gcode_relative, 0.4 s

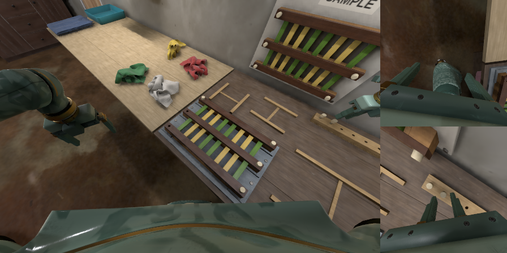R 462 -676 83, 18 -1 -98, -2 -100 1, 32. L 376 323 128, 0 0 -100, 39 -92 0, 110. Base. Camera 152 -3 519, 54 -2 -84, -3 -100 0

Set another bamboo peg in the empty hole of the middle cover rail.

T1 G91 G1 X0.4 Y-0.2 Z-1.7
